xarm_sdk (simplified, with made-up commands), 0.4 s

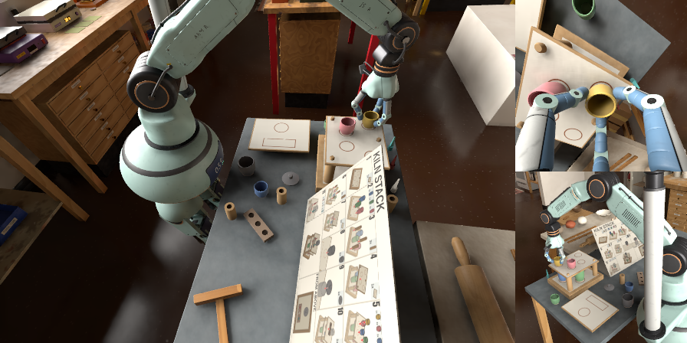R 572 149 163, 0 0 -100, 100 -1 0, 42, tips 0 -29 147, 25 14 147, -25 15 147. Base. Camera 386 -554 705, -18 62 -76, 98 18 -9
arm.set_servo_cartesian([571.6, 148.9, 163.3, -179.8, 0.1, 89.6])
arm.set_gripper_position(250)
arm.move_thumb(0.0, -29.1, 146.6)
arm.move_index(24.7, 14.4, 147.0)
arm.move_middle(-25.1, 14.7, 146.6)
base.move(0.0, 0.0, 0.0)

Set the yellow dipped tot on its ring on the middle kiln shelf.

arm.set_servo_cartesian([571.6, 148.9, 164.3, -179.7, 0.1, 89.6])
arm.set_gripper_position(304)
arm.move_thumb(0.0, -34.2, 146.6)
arm.move_index(29.5, 17.4, 146.9)
arm.move_middle(-29.6, 16.8, 146.5)
base.move(-0.2, 0.0, 0.0)
